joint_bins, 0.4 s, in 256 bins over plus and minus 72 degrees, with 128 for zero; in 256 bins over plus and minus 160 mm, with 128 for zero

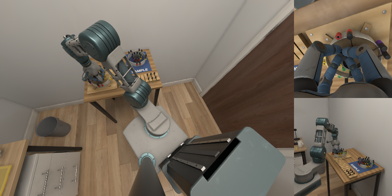R joints -4 -20 19 105 11 58 11, 575 130 61, 1 -10 -99, 100 8 0, 19, tips 0 -19 157, 10 0 157, 0 20 157, -14 0 157. Torso joints 511. Base. Camera -9 126 651, 37 -27 -89, -59 -81 0

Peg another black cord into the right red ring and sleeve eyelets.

128 128 125 126 130 133 127 5 128 127 129 130 128 130 128 129 129 126 128 129 128 128 128 128
